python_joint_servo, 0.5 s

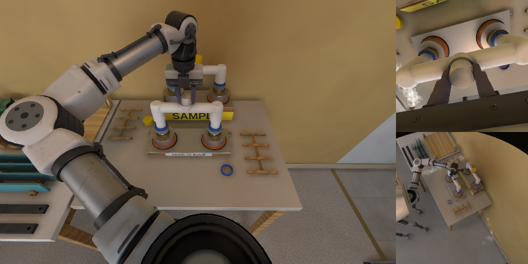R joints -65 103 76 101 -105 -100 136, 717 104 1051, 0 0 -100, 9 -100 0, 37. Torso joints 632. Base. Camera 248 9 1421, 66 8 -75, 11 -99 0
arm.servo_j([-1.126, 1.792, 1.335, 1.758, -1.836, -1.750, 2.370])
arm.gripper.move(0.037)
torso.move(0.632)
base.move(0.000, 0.000, 0.000)

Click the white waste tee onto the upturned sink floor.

arm.servo_j([-1.125, 1.787, 1.335, 1.758, -1.837, -1.750, 2.369])
arm.gripper.move(0.028)
